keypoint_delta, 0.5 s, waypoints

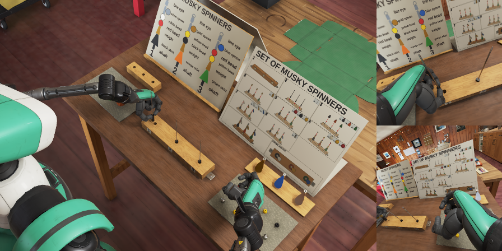R 135 1026 581, -47 58 67, 81 -1 58, 11, tips 18 28 106, 18 65 107, 6 43 74, -10 40 66, -22 39 60. L -113 1121 885, 27 93 -25, -66 0 -75, 1, tips 17 -34 107, 19 -56 108, 7 -44 66, -10 -42 59, -21 -40 54. Base. Camera 1181, 0 80 60, 100 -1 0

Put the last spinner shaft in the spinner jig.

R500500500504500503496500498t500500500i500499500m500500500r500500501l501500501 L504505490508500511502498504t500497499i500503498m500500500r500500499l500500501 B500500500
